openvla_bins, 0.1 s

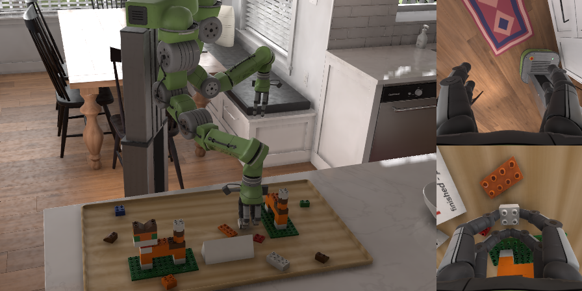R 98 246 1602, -4 89 46, -13 -46 88, 24, tips 18 -19 145, 18 21 146, -18 6 140, -18 -3 140. L 202 -179 2352, -3 89 46, -20 44 -87, 126, tips 18 74 147, 18 -74 147, -18 -74 147, -18 74 147. Base. Camera 982, 3 -89 -46

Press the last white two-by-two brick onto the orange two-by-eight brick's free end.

129 119 125 128 122 125 20 128 128 128 128 128 128 128 128 128 128 128 128 128 128 128 128 128 128 255 128 128 128 128 128 128 128 128 128 128 128 128 128 128 128
